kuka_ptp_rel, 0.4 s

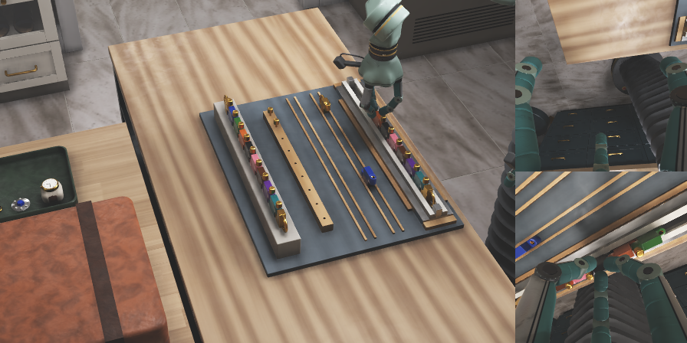R joints 95 76 -98 126 -124 105 9, 362 -373 986, 0 0 -100, -99 -13 0, 11, tips 0 -15 146, 11 6 145, -11 6 145. L joints 112 30 -92 87 -115 124 -75, 519 153 1176, 0 0 -100, 0 -100 0, 142, tips 0 82 147, 71 -41 147, -71 -41 147. Torso joints 410. Base. Camera 1487 592 2136, -46 -57 -67, -77 64 -2

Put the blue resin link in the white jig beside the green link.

R: PTP_REL {A1 -4.08, A2 -14.37, A3 1.37, A4 -9.54, A5 -0.31, A6 -2.68, A7 6.26}
R: GRIP(27.7)
L: PTP_REL {A1 0.09, A2 0.09, A3 0.14, A4 0.45, A5 0.00, A6 0.07, A7 0.35}
